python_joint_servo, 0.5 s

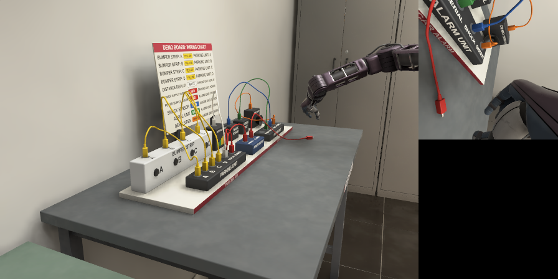R joints 39 90 -62 83 40 -78 58, 291 -666 102, -54 -30 -78, 49 -87 0, 16, tips 12 19 104, 12 59 105, 6 37 62, -8 34 55, -17 32 50. Torso joints 671. Base. Camera 829 766 396, -6 -96 -26, -100 7 -1
arm.servo_j([0.674, 1.573, -1.080, 1.453, 0.696, -1.362, 1.004])
arm.gripper.move(0.016)
arm.move_thumb(0.012, 0.019, 0.104)
arm.move_index(0.012, 0.059, 0.105)
arm.move_middle(0.006, 0.037, 0.062)
arm.move_ring(-0.008, 0.034, 0.055)
arm.move_little(-0.017, 0.032, 0.050)
torso.move(0.671)
base.move(0.000, 0.000, 0.000)

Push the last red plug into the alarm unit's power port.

arm.servo_j([0.741, 1.397, -1.185, 1.096, 0.740, -1.365, 1.006])
arm.move_thumb(0.013, 0.019, 0.104)
arm.move_index(0.013, 0.060, 0.106)
arm.move_middle(0.006, 0.037, 0.061)
arm.move_little(-0.017, 0.032, 0.051)
